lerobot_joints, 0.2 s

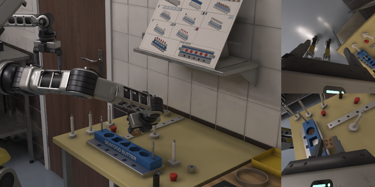R joints 58 112 -89 86 -22 66 -105, 279 -534 90, 46 57 -68, 78 -62 0, 35. L joints 118 5 -96 82 -62 91 -104, 401 -48 248, 0 0 -100, 0 -100 0, 110. Torso joints 433. Base. Camera -1106 -1205 757, 86 40 -32, 43 -90 0
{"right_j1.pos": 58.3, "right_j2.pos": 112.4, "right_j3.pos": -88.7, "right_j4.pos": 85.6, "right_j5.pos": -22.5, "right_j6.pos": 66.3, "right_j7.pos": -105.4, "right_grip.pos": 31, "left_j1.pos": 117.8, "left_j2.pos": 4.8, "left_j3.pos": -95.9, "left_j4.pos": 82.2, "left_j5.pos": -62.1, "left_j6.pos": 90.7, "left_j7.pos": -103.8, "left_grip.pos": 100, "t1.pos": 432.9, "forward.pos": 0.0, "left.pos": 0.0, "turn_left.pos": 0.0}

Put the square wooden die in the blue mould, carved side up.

{"right_j1.pos": 59.4, "right_j2.pos": 114.4, "right_j3.pos": -90.9, "right_j4.pos": 91.7, "right_j5.pos": -24.0, "right_j6.pos": 68.3, "right_j7.pos": -110.1, "right_grip.pos": 0, "left_j1.pos": 117.8, "left_j2.pos": 4.8, "left_j3.pos": -95.9, "left_j4.pos": 82.3, "left_j5.pos": -62.1, "left_j6.pos": 90.6, "left_j7.pos": -103.7, "left_grip.pos": 100, "t1.pos": 433.4, "forward.pos": 0.0, "left.pos": 0.0, "turn_left.pos": 0.0}
